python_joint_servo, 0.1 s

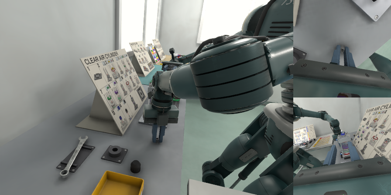R joints 39 70 -66 85 -6 70 -117, 424 -256 967, 12 99 -1, 99 -12 0, 34. L joints 70 31 -100 98 -111 74 1, 415 104 794, 1 0 -100, -95 -32 -1, 12. Torso joints 416. Base. Camera 376 608 1143, 16 -92 -37, -98 -20 7
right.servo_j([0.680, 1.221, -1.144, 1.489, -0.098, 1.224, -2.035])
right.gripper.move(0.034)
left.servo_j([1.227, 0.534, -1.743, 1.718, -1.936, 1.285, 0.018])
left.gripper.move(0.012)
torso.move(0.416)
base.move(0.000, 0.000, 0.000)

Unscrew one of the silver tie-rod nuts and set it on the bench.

left.servo_j([1.225, 0.533, -1.744, 1.717, -1.938, 1.283, 0.018])
left.gripper.move(0.022)
